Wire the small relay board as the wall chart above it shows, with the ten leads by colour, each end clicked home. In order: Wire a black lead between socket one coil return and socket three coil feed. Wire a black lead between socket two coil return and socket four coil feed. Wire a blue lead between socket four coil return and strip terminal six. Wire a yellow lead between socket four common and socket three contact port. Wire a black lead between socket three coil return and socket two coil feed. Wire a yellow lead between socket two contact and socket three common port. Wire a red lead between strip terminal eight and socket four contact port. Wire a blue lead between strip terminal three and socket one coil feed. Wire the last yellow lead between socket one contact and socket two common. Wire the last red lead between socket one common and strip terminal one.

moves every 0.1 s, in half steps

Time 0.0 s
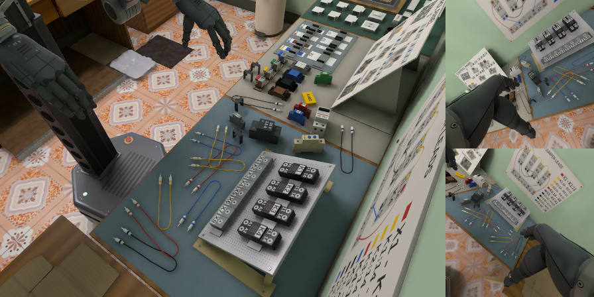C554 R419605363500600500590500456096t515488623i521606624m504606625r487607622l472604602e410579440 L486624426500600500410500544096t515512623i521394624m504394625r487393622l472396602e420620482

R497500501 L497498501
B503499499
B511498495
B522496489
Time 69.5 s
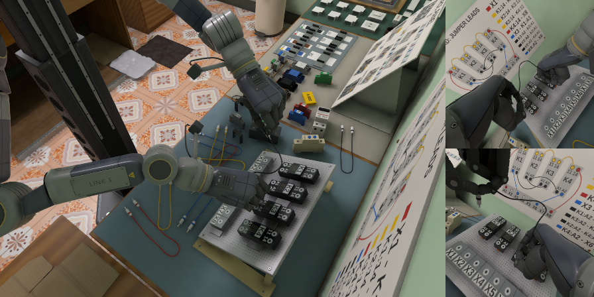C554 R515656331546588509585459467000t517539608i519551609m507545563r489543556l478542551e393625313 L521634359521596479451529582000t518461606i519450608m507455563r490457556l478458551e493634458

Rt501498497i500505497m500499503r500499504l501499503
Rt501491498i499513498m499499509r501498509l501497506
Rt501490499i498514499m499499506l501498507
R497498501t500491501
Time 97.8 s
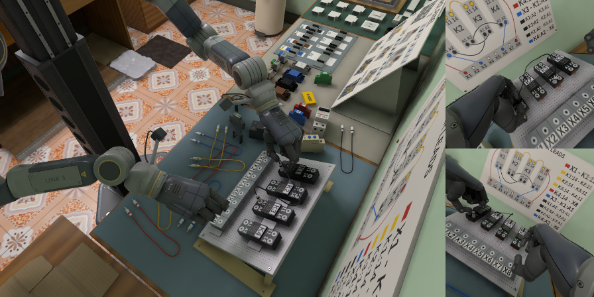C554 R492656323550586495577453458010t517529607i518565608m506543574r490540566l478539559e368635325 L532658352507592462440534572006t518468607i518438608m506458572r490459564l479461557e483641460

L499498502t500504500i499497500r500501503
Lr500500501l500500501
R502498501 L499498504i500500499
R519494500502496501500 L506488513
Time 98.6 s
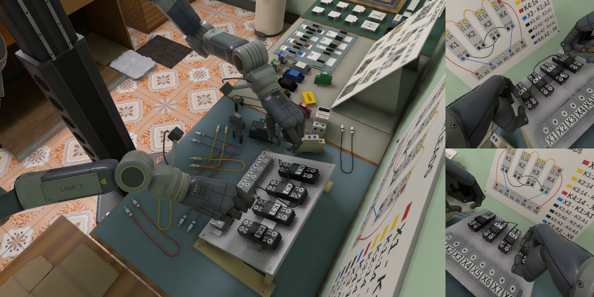C554 R506652323547588506584458465010t517529607i518565608m506543574r490540566l478539559e381624311 L534651361511593465441535573010t518471606i518435608m506456574r490460566l479461559e482641463

R545494510506490502500 L482486568510496478500
R530506517 L486512569513496477500
R520514520501498498500 L495534560512498479500e427524520
R517518519 L501538545508500484500
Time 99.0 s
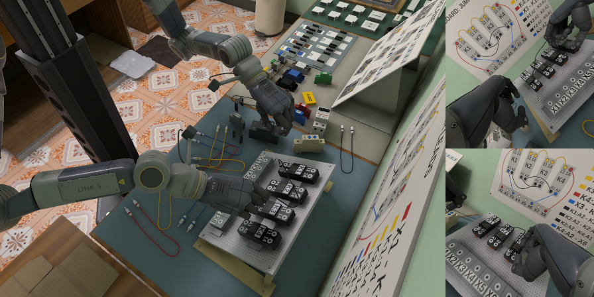C554 R513654327546588509585459467010t517529607i518565608m506543574r490540566l478539559e390621310 L532655375527592472445538574010t518471606i518435608m506456574r490460566l479461559e467647468

R514516520 L502528530506500489500
R511514521 L498516516
R510508520
hold
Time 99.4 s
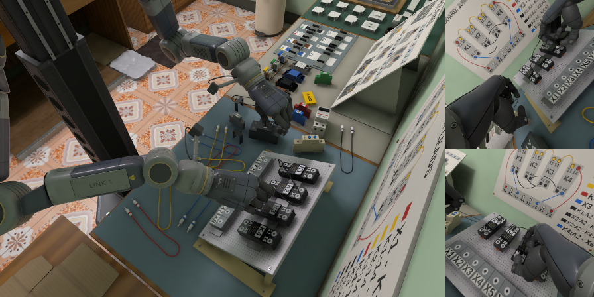C554 R516657331547588510585459467010t517529607i518565608m506543574r490540566l478539559e393624313 L533658377530592474447539575010t518471606i518435608m506456574r490460566l479461559e460649469

R501500504
hold
hold
R496502501
R495502502t500504499i500496500
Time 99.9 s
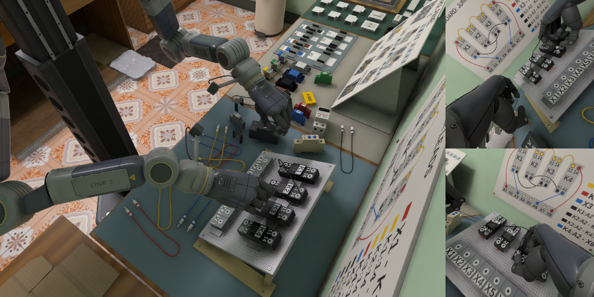C554 R515657331547588509585459467009t517530607i518565608m506543574r490540566l478539559e393625313 L533658377530592474447539575010t518471606i518435608m506456574r490460566l479461559e460649469

Rt500505499
Rt500505500i500495500
Ri500495500
Ri500495500
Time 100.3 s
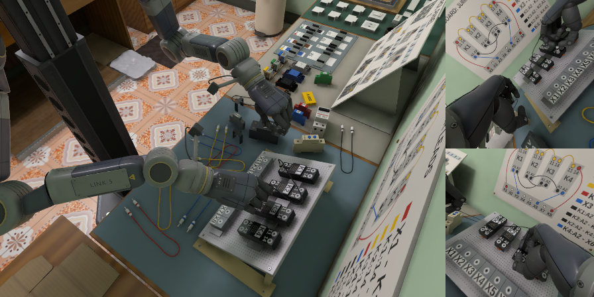C554 R515657331547588509585459467001t517535607i518559608m506543574r490540566l478539559e393625313 L533658377530592474447539575010t518471606i518435608m506456574r490460566l479461559e460649469

Rt500501500i501495500
Rt500502500i501495500
R497500501t500502500i501495500
Rt500503500i500495500
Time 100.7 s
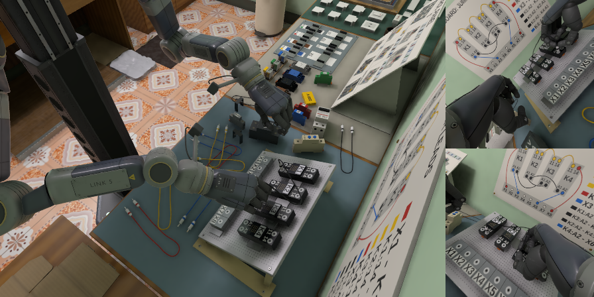C554 R515657331547588509585459467000t517537607i519554608m506543574r490540566l478539559e393625313 L533658377530592474447539575010t518471606i518435608m506456574r490460566l479461559e460649469

Rt500503500i500495499
Rt500504500i500500499
Rt500505499i500501499
Rt501502498i501497498m500500499
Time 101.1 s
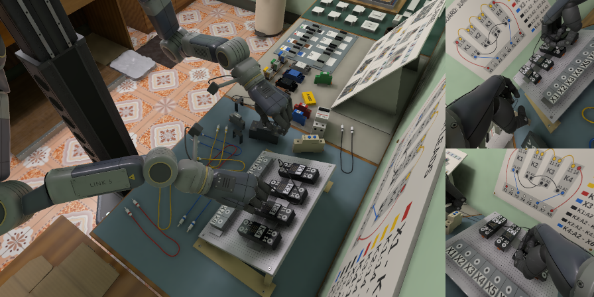C554 R515657331547588509585459467000t517540607i519554608m506543575r490540566l478539559e393625313 L533658377530592474447539575010t518471606i518435608m506456574r490460566l479461559e460649469

Rt501503497i501494497m500500497r500500498l501500498
Rr500500497
Rm500500497l501500497
Ri501496498m500500497r500501498
R500502500m500500498
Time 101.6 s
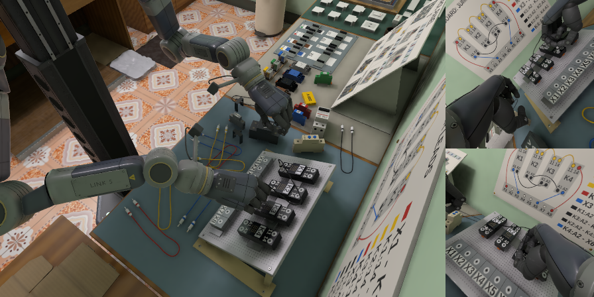C554 R515657331547588509585459467000t518539606i519552607m506543571r490540563l479539557e393625313 L533658377530592474447539575010t518471606i518435608m506456574r490460566l479461559e460649469

R501508498
R501512496
R501516496
R504520495
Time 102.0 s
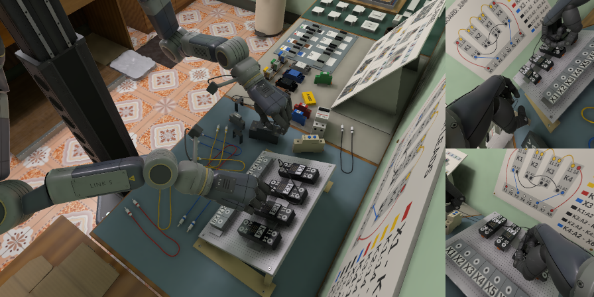C554 R515658331547588510585458467000t518538605i520552606m506543570r490541562l479539556e393625314 L532657378530592474447539575010t518471606i518435608m506456574r490460566l479461559e460649469

R505522493m500500501
R505526491
R505528491
R505532491499502504500
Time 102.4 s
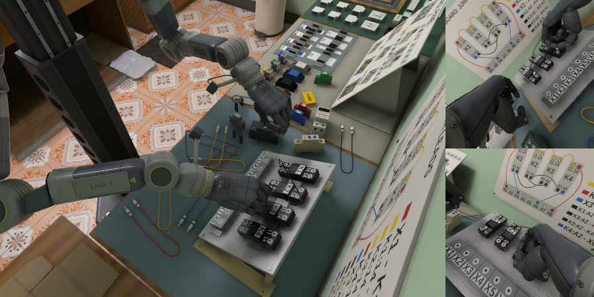C554 R516659330548587510584457468000t518538605i520551605m506543570r490541562l479539556e393626314 L532657378530592474447539575010t518471606i518435608m506456574r490460566l479461559e461649469

R506536489
R506540489e506502502
R507542488e506502502
R505542485e505506504
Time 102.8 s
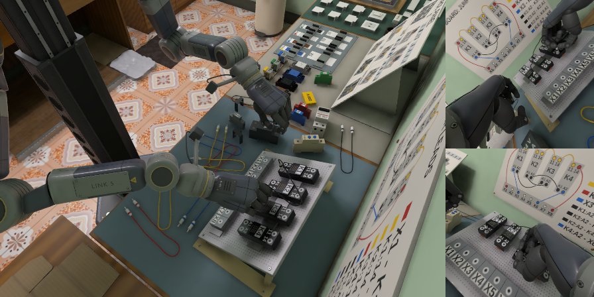C554 R516659330548587509584457468000t518537604i520552603m506543571r490541562l479539556e394625314 L532657378530592474447539575010t518471606i518435608m506456574r490460566l479461559e461649469

R506540483e504508506
R509540486
R507540492 L506502496
R500538494
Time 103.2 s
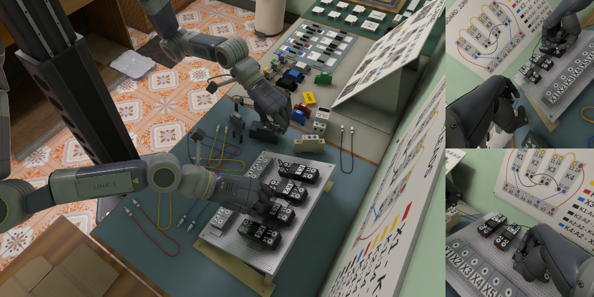C554 R517660330548587509584457468000t517535607i521549600m506543571r490541562l479539556e394625313 L532657378530592474447539575010t518471606i518435608m506456574r490460566l479461559e461649469

R496538492
R496532492
R498522495
R499514497
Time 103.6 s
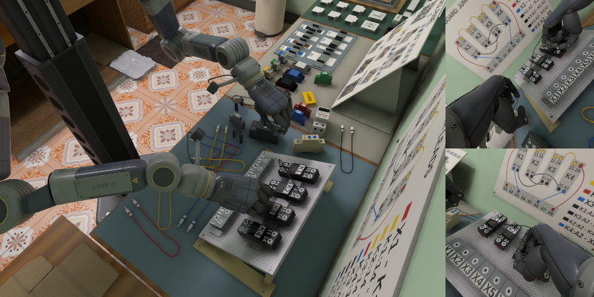C554 R516659330547588509585458468000t517536607i521550601m506543571r490541562l479539556e394625313 L533658378530592474447539575010t518471606i518435608m506456574r490460566l479461559e461649469

R498508499
R498508499
hold
R498510499t501508496i499498503m500500499l500501500
